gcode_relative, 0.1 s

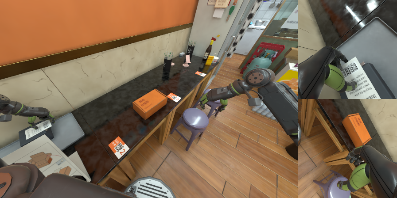R 516 -226 209, 8 -18 -98, 18 97 -16, 62, tips 15 8 125, 21 86 125, 4 85 125, -12 86 122, -27 88 109. L 271 707 83, -24 13 -96, -83 49 27, 39, tips 15 -10 125, 15 -83 126, 6 -44 74, -9 -40 66, -21 -39 60. Base. Camera 102 21 613, 70 17 -70, 23 -97 0

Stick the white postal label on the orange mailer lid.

T1 G91 G1 X0.0 Y0.0 Z0.0 A0.0 B0.0 C0.0 S62.2
T2 G91 G1 X-2.9 Y1.6 Z1.1 A0.0 B0.0 C0.0 S33.7
